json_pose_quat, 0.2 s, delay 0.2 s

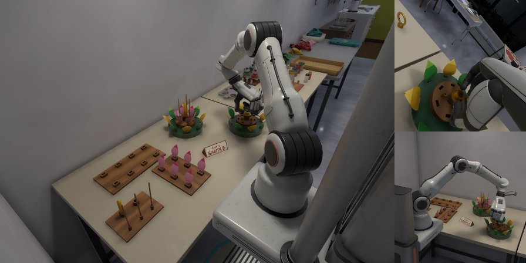R 420 -448 90, -5 9 -99, -95 -30 2, 18, tips 24 39 155, 24 95 156, 9 61 105, -14 57 94, -30 55 85. Base. Camera -41 508 698, 53 -62 -57, -76 -65 -1
{"arm": {"position": [0.420, -0.448, 0.090], "rotation": [0.020, -0.805, 0.591, 0.046], "gripper": 0.018, "thumb": [0.024, 0.039, 0.155], "index": [0.024, 0.095, 0.156], "middle": [0.009, 0.061, 0.105], "ring": [-0.014, 0.057, 0.094], "little": [-0.030, 0.055, 0.085]}, "base": [0.000, 0.000, 0.000]}

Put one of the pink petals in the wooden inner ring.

{"arm": {"position": [0.420, -0.448, 0.119], "rotation": [0.021, -0.805, 0.591, 0.047], "middle": [0.009, 0.062, 0.105], "little": [-0.030, 0.055, 0.084]}}
